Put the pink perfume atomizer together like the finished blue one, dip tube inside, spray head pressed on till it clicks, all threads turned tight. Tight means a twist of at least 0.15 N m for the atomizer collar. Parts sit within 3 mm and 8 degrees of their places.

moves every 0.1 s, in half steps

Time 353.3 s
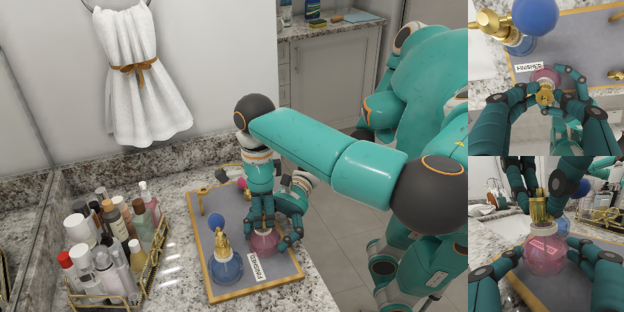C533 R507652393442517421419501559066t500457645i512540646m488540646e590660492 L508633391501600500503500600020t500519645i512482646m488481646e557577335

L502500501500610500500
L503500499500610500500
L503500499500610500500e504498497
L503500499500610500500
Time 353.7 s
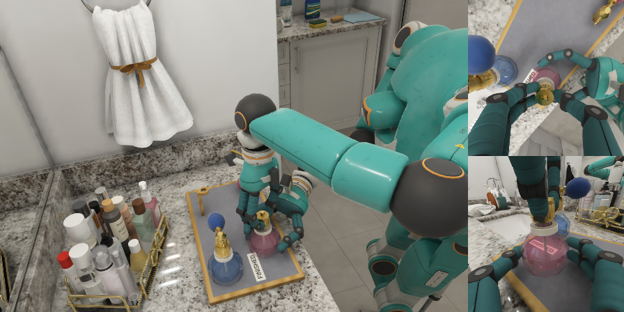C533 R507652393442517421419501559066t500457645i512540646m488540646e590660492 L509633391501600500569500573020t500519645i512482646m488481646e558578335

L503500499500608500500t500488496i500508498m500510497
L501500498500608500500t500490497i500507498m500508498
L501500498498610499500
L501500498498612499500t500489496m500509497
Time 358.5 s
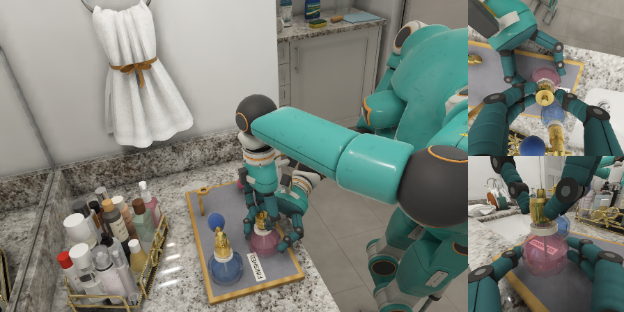C533 R507652393442517420419501559066t500457645i512540646m488540646e590660493 L509633390501600500536500407025t500521646i512480646m488479647e559573335

L500498500500550500500t500494500m500505500
L498500499500588500500t500500499i500505500m500501499e500498500
L498502499498606499500t500495498i500502499m500504498
L498500499498610499500t500489496i500506498m500508497
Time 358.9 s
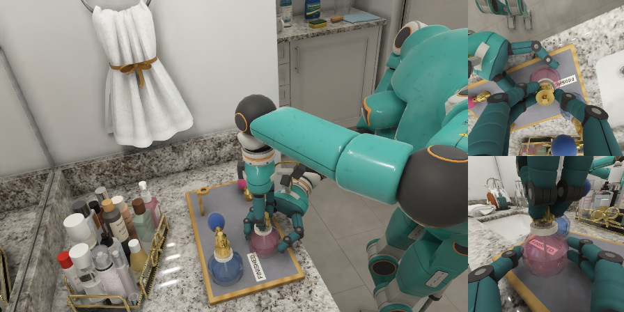C533 R507652393442517420419501559066t500457645i512540646m488540646e590660492 L509633390501600500472500404022t500520646i512482647m488480646e559574335

L498500499500610500500t500485495i500508497m500511497
L497500501500610500500
L499500502500610500500i500509497m500511497
L499500502500612500500t500487495m500512496e500500500
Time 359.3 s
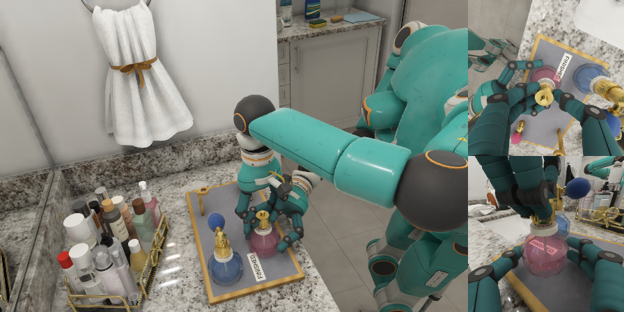C533 R507652393442517420419501559066t500457645i512540646m488540646e590660492 L509633390501600500411501455020t500518645i512483646m488480647e558575335

L499500502500612500500
L499500502500610500500
L501500503500610500500t500485494i500510496m500513496
L502500501499610502500
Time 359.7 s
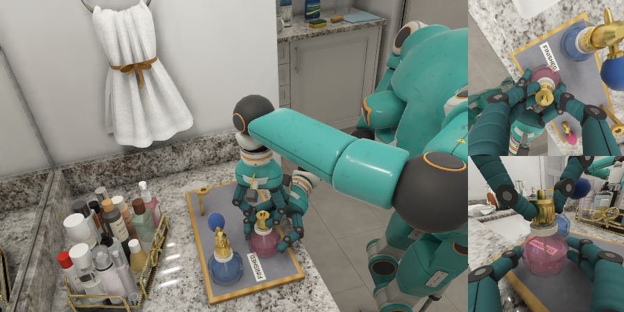C533 R507652393442517420419501559066t500457645i512540646m488540646e590660492 L508633391501600500407501536020t500518645i512483646m488481647e558576335

L502500501499610502500
L502500501498610499500i500509497e500498500
L502500501498610499500
L502500501500610500500
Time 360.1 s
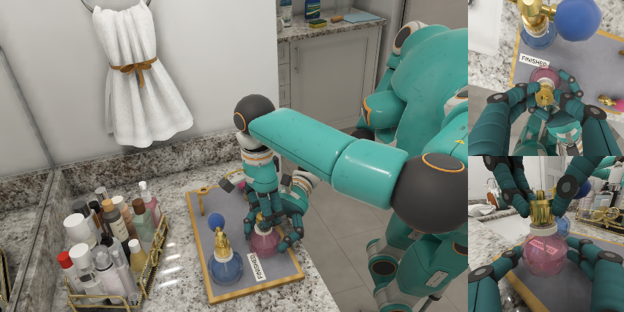C533 R507652393442517420419501559066t500456646i512539646m488540646e590660492 L508633391501600500454501589020t500518645i512483646m488481647e558576335

L502500501500610500500
L502500501500610500500
L502500501500610500500
L503500499500610500500
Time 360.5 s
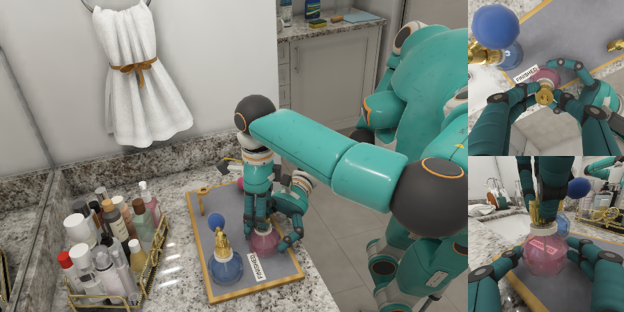C533 R507652393442517421419501559066t500456646i512539646m488540646e590660492 L509633391501600500543499590020t500518645i512483646m488481647e558578335

L503500499498610499500e501498498
L503500499498610499500
L501500498500610500500
L502500496500610500500
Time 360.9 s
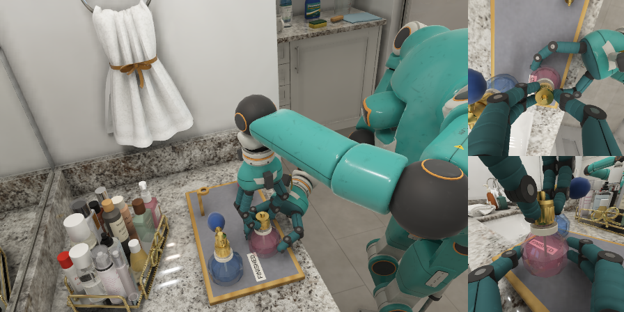C533 R507652393442517421419501559066t500456646i512539646m488540646e590660492 L509634391501600500596499529020t500518645i512483646m488481647e557578335

L502500496500610500500
L501500498500610500500
L501500498500610500500
L499500497500602500500e503496499
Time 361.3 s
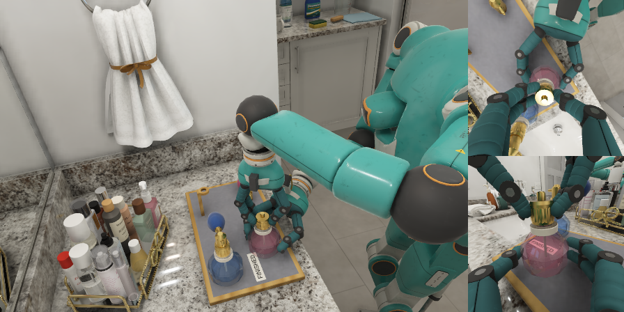C533 R507652393442518421419501559066t500456646i512539646m488540646e590660492 L509634391501600500587499451019t500518645i512483646m488481647e558580334

L499500497500564500500
L500500500500524500500
hold
hold
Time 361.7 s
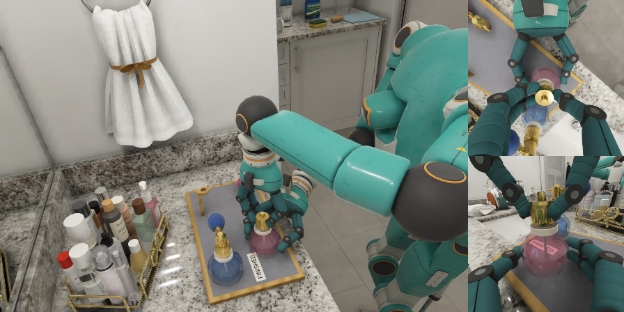C533 R507652393442517421419501559066t500456646i512539646m488540646e590660492 L509634391501600500576500435020t500518645i512483646m488481647e558579334

L500500500500498500500t500489496i500507498m500510497
L500500500500494500500t500496499i500503499m500503499
L500500500500488500500t500501500i500499500m500499500
L500500500500478500500t500502500i500498500m500498500
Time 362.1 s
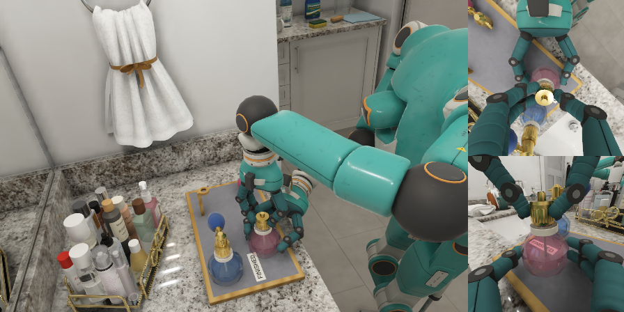C533 R507652393442517420419501559066t500456646i512539646m488540646e590660493 L509634391501600500580500440022t500520646i512482646m488479647e558579334

L500500500500444500500t500503500i500497500m500497500
L500500500500410500500i500497500
L499500502500396500500t500502500
L499500502500392500500
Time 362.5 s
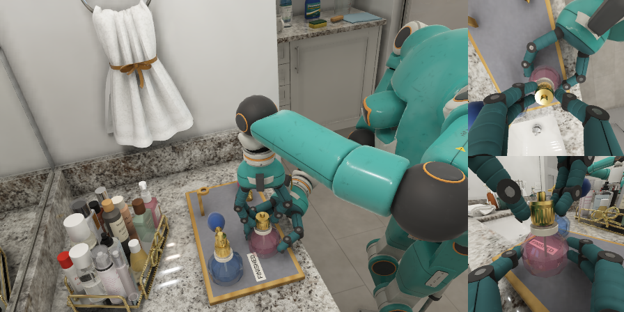C533 R507652393442517420419501559066t500456646i512539646m488540646e590660493 L509634391501600500600499501028t500522646i512478646m488477647e558579334

L499500502500390500500t500501500m500501500
L499500502500390500500t500501500m500501500e499492502
L497500501500392500500
L497500501502392501500i500499500
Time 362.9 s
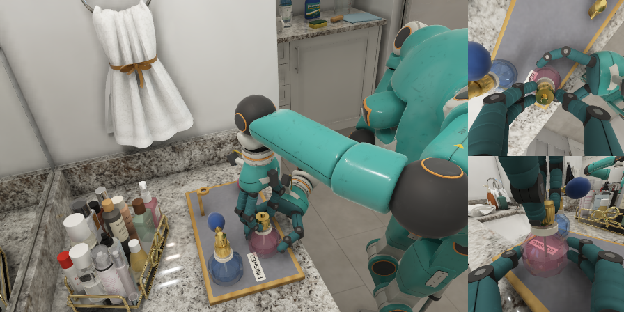C533 R507652393442517420419501559066t500456646i512539646m488540646e590660492 L509634391501600500568500574029t500523646i512478646m488477647e557578335

L498500499502390501500
L498500499500390500500
L498500499500390500500e498492504
L500500500500392500500
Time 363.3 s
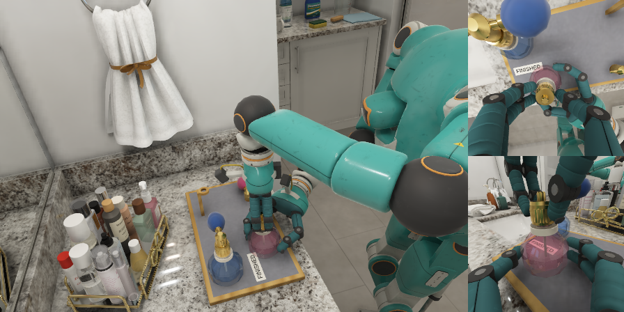C533 R507652393442517420419501559066t500456646i512539646m488540646e590660492 L508634391501600500492500600029t500523646i512477647m488477647e557577335

L500498500500392500500
L498500499500390500500
L498500499502390501500
L501500498502392501500
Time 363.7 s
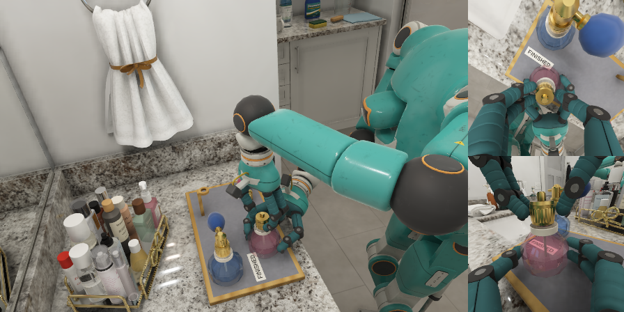C533 R507652393442517420419501559066t500456646i512539646m488540646e590660492 L508634391501600500422500562029t500523646i512477647m488478647e558577335

L501500498500390500500e503490499
L501500498500390500500
L501500498500392500500
L501500498500392500500
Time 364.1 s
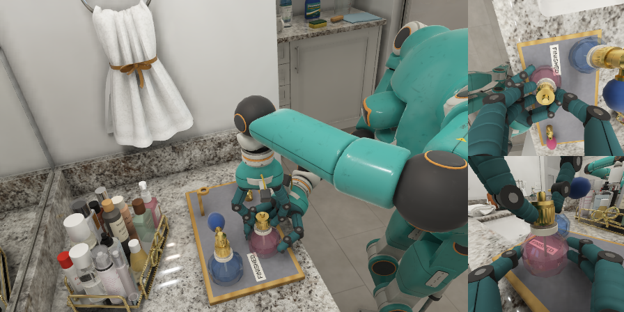C533 R507652393442517420419501559066t500456646i512539646m488540646e590660492 L509634390501600500401501486029t500523646i512477647m488478647e558575335

L501500498500390500500
L501500498500390500500
L501500498502392501500e505490498
L502500501502392501500
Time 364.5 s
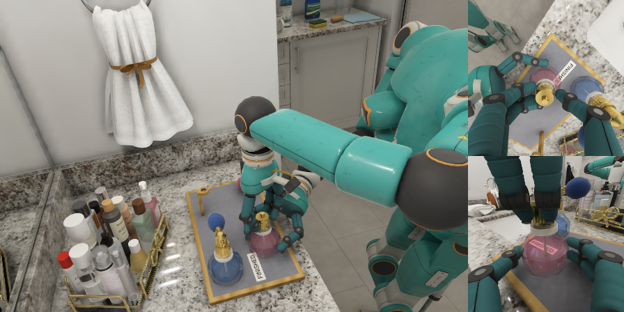C533 R507652393442518420419501559066t500456646i512539646m488540646e590660492 L509634390500600500443500418029t500523646i512477647m488478647e559574335

L502498501500392500500
L502502501501390498500
L502500501500390500500
L502500501500398500500
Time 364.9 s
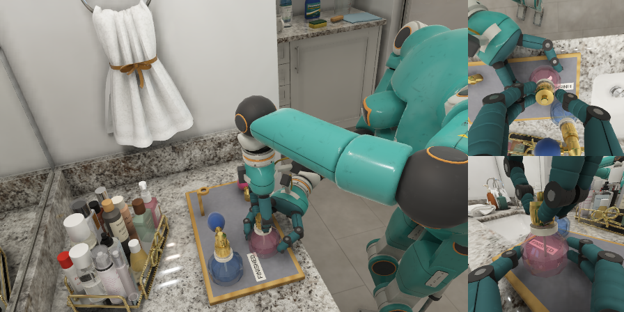C533 R507652393442517420419501559066t500456646i512539646m488540646e590660492 L509634390501600500521499402029t500523646i512477647m488478647e559574335

L502500501500436500500
L500500500
L500500500500496500500
hold
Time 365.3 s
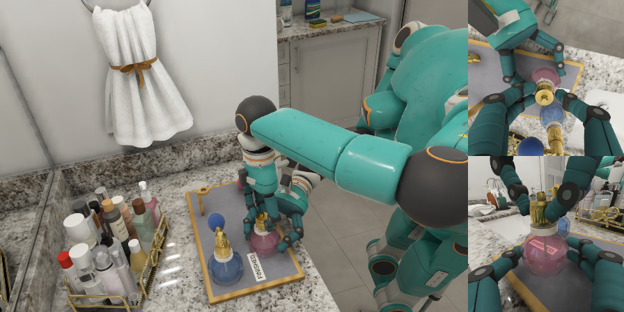C533 R507652393442517420419501559066t500456646i512539646m488540646e590660492 L509634390501600500539499408029t500523646i512477647m488478647e559574335

hold
L500500500500506500500t500495500i500504500m500505500
L500500500500516500500t500494500i500505500m500506500
L500500500500548500500t500494500i500505500m500506500
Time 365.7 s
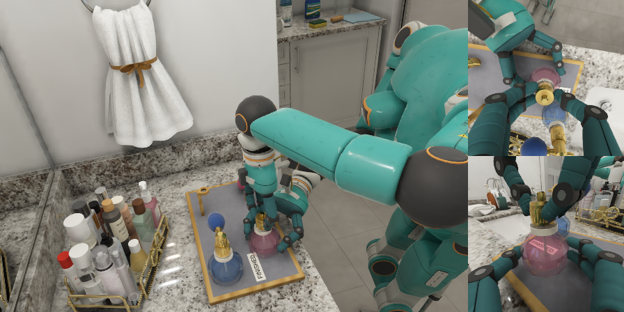C533 R507652393442517420419501559066t500456646i512539646m488540646e590660492 L509634390501600500530499405023t500520646i512481647m488480647e559574335

L498500499500582500500t500499499i500505500m500500499e499498502
L498502499500598500500t500497499i500501500m500503499
L498502499500600500500t500484494i500509497m500513496
L497500501500602500500t500472487i500518492m500522491
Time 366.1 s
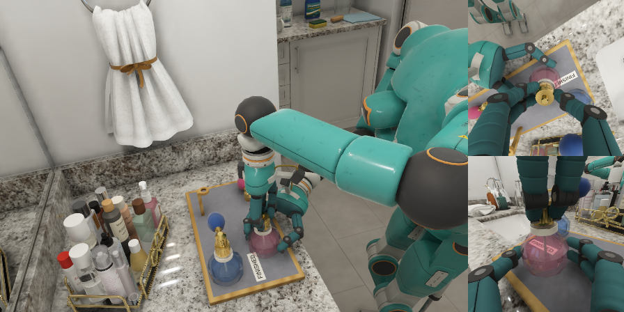C533 R507652393442517420419501559066t500456646i512539646m488540646e590660492 L509634390501600500459500409020t500518646i512483646m488481647e559574335

L499500502500602500500i500519492m500522491
L499500502500602500500m500522491
L499500502500604500500e499498502
L499500502500602500500
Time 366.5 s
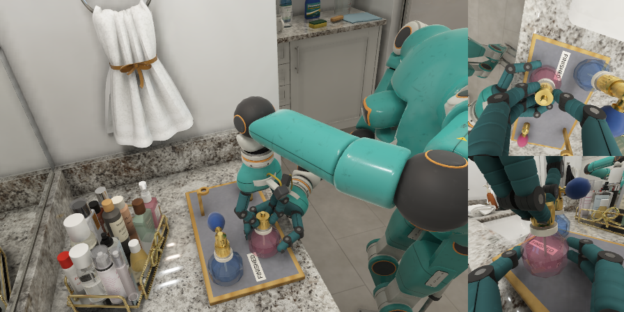C533 R507652393442517420419501559066t500456646i512539646m488540646e590660492 L509634390501600500407501463018t500517645i512483646m488481647e558575335

L499500502500602500500
L499500502500602500500
L499500502499602502500
L501500503499602502500
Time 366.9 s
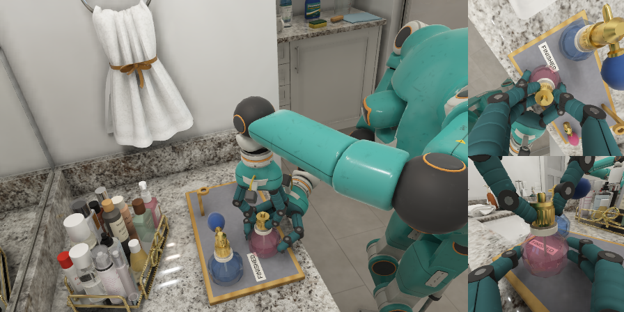C533 R507652393442517420419501559066t500456646i512539646m488540646e590660493 L508634391500600500407500538018t500517645i512483646m488481647e558576335

L501500503498602499500
L502500501498602499500
L502500501500602500500e501498498
L502500501500602500500t500474487i500519492m500524490
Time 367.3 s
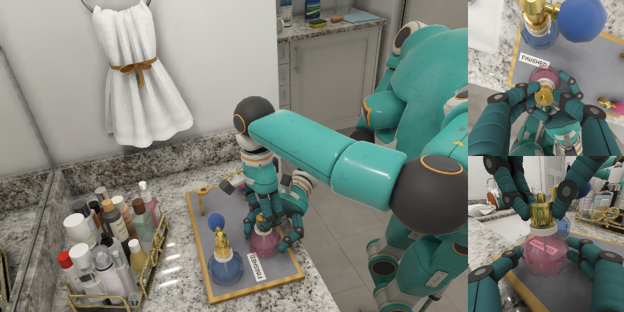C533 R507652393442517420419501559066t500456646i512539646m488540646e590660492 L508634391501600500459501591018t500517645i512483646m488481647e557577335

L502500501500602500500t500471485i500521491m500526489
L502500501500602500500t500468482i500524489m500528487
L503500499500602500500
L503500499500602500500t500467480i500525488m500530486
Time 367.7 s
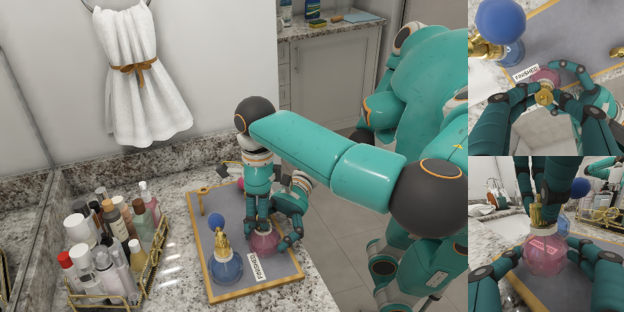C533 R507652393442517420419501559066t500456646i512539646m488540646e590660492 L509634391501600500534500594018t500517645i512484646m488481647e557578335

L503500499500598500500e503498499
L503500499500580500500
L501500498500560500500
L500500500500552500500
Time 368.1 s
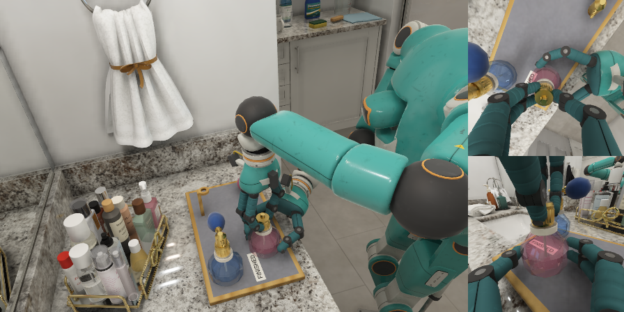C533 R507652393442517421419501559066t500456646i512539646m488540646e590660492 L509634391501600500579499562018t500517645i512484646m488481647e558578335

L500500500500550500500
L501500498500548500500
L501500498500546500500
R500500500500500500500t500518497i500488499m500488499 L500500500500492500500
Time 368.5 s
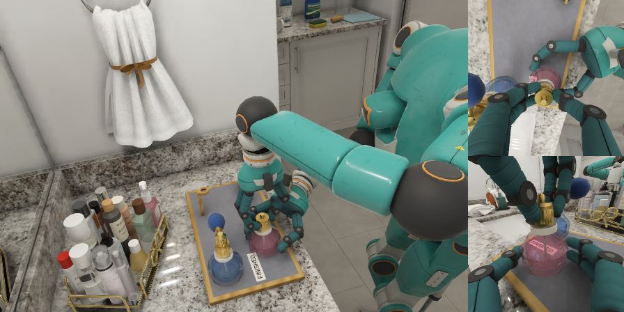C533 R507652393441517421420501560066t500456646i512539646m488540646e591660492 L509634391500600500593500536018t500517645i512484646m488480647e558579335

hold
hold
hold
hold
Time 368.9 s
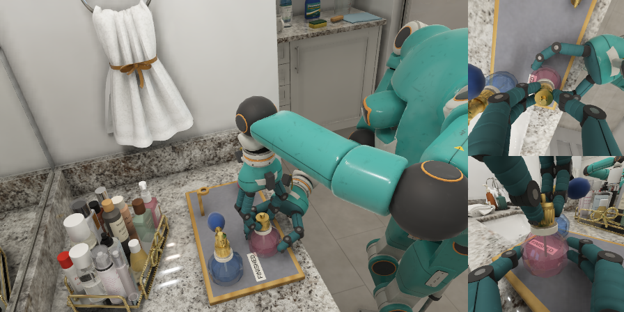C533 R507652393441518421420501560066t500456645i512540647m488540646e591660492 L509634391500600500589500546017t500517645i512484646m488480647e558579335

L500500500500510500500
L501500498500518500500
L501500498500514500500
hold
